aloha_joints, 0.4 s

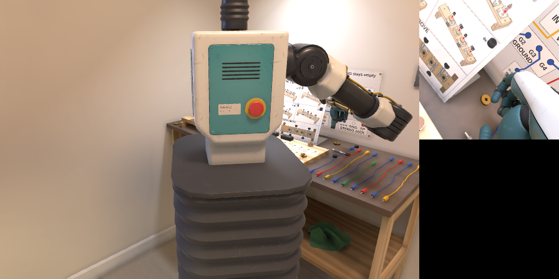R joints 1 59 100 36 -65 43, 457 -538 111, 3 2 -100, 87 -49 1, 22, tips 16 21 106, 17 73 108, 6 44 74, -10 40 66, -21 39 59. Torso joints 394. Base. Camera -710 118 510, 93 -8 -35, -9 -100 -2
[0.020, 1.032, 1.753, 0.631, -1.143, 0.745, 0.23, 0.016, 0.021, 0.106, 0.017, 0.073, 0.108, 0.006, 0.044, 0.074, -0.010, 0.040, 0.066, -0.021, 0.039, 0.059, 0.394, 0.000, 0.000, 0.000]

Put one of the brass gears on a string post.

[0.392, 0.845, 1.258, 0.789, -1.083, -0.008, 0.23, 0.016, 0.021, 0.106, 0.016, 0.072, 0.107, 0.006, 0.044, 0.074, -0.010, 0.040, 0.066, -0.021, 0.039, 0.059, 0.394, 0.000, 0.000, 0.000]
